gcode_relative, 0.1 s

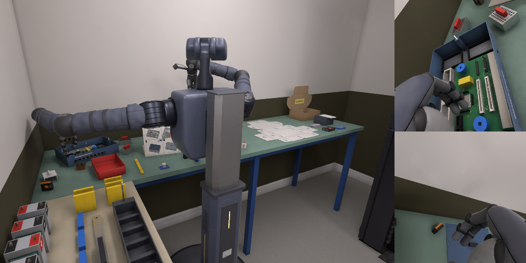R 560 -179 329, 0 1 -100, 88 -47 0, 29, tips 15 25 124, 24 69 125, 7 69 125, -10 40 66, -21 39 60. L 533 557 89, 0 0 -100, -64 77 0, 30, tips 15 -24 125, 24 -69 125, 7 -69 125, -10 -40 66, -21 -39 59. Base. Camera -792 479 547, 84 -44 -31, -47 -89 1

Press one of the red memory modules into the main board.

T2 G91 G1 X-1.2 Y-2.7 Z14.7 A0.0 B0.0 C-0.2 S29.8
